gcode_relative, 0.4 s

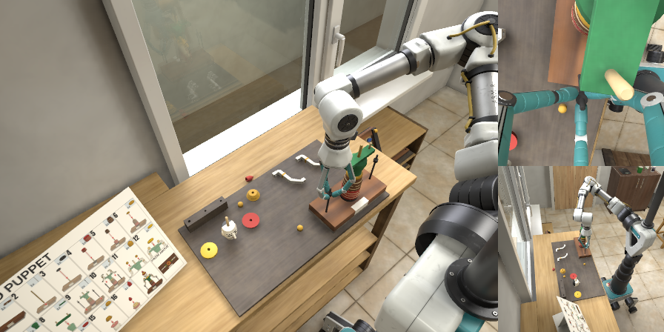R 362 -182 147, -4 2 -100, -90 43 5, 9, tips 0 -10 198, 10 6 199, -9 6 199. Base. Camera 67 329 950, 51 -40 -76, -68 -73 -7

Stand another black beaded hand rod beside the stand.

G91 G1 X0.0 Y0.0 Z0.0 A0.0 B0.0 C0.0 S14.5
M100 (thumb) 0.0 -7.7 1.3
M100 (index) 10.7 5.6 3.6
M100 (middle) -10.5 5.7 2.8
